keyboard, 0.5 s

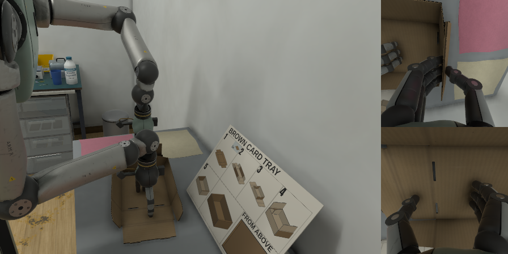R -101 651 708, 1 100 1, -31 -1 95, 106, tips 0 -62 145, 23 61 146, 0 61 146, -23 61 147. L -146 554 896, -2 99 13, -21 -13 97, 0, tips 0 9 144, 23 -7 147, 0 -6 147, -23 -6 147. Base. Camera 670, 3 45 89, 100 -8 0

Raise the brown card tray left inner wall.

R> x15 index 0 -1 -1 L> a9 f13 w42 k13 l3
